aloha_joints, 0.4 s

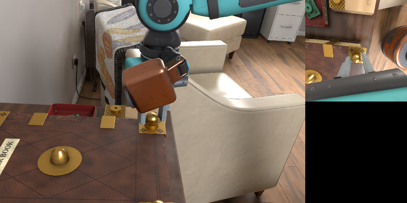R joints 32 13 94 0 72 -116, 673 -380 858, 0 0 -100, -100 10 0, 34. Camera 912 36 1184, -42 -74 -52, -89 45 8
[0.555, 0.231, 1.648, -0.001, 1.254, -2.030, 0.31]

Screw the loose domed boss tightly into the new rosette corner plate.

[0.555, 0.232, 1.646, -0.002, 1.260, -2.541, 0.31]
